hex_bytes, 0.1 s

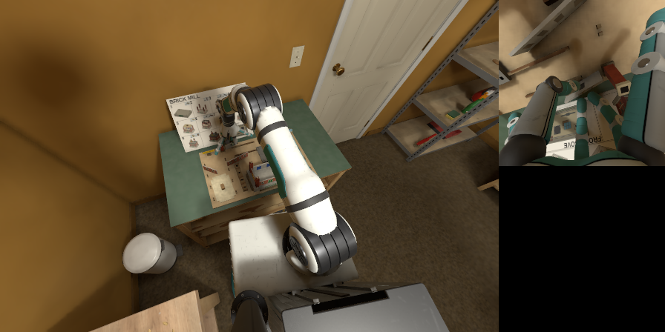R -102 858 672, 0 100 0, -55 0 83, 20, tips 0 -18 146, 113 -37 129, 11 15 147, -11 15 147, -112 -36 130. Base. Camera 920, 0 86 51, 100 0 0

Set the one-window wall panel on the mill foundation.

7FB80C832800800800DF3800800800800800800800800800800800800800800800800800800
